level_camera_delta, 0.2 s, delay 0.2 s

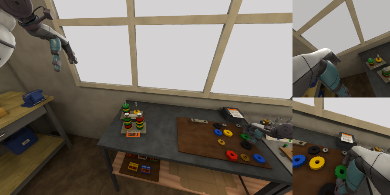R 717 636 506, -27 96 11, 37 0 93, 34, tips 23 21 139, 23 96 140, 9 55 93. L -399 130 540, 0 100 0, 7 0 -100, 119, tips 22 14 152, 30 -130 154, 6 -130 154. Base. Camera 661, 0 52 86, 100 0 0

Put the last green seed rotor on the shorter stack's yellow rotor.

R500502500500500500492t501505495i502495495m500500500 L500500500 B500500500
